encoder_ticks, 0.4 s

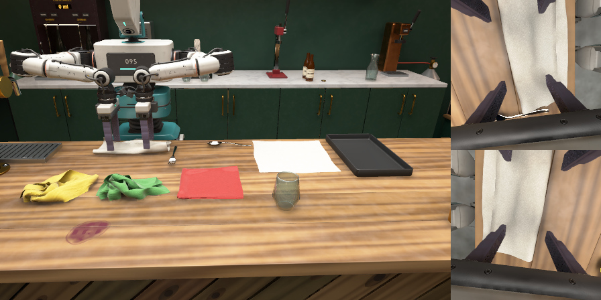R joints 98 22 -99 109 95 -82 -4, 382 -44 960, 0 0 -100, 100 1 0, 84. L joints 99 31 -99 115 95 -83 -7, 379 92 966, 0 1 -100, -100 -1 0, 84. Torso joints 399. Base. Camera 1599 353 1463, -91 3 -40, 3 100 1
3160,2299,921,3291,3127,1115,1999,84,3171,2400,919,3353,3128,1105,1971,84,399,0,0,2048

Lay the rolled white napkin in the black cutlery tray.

3130,2291,901,3286,3091,1136,2006,84,3135,2402,898,3346,3085,1134,1966,81,399,0,0,2048
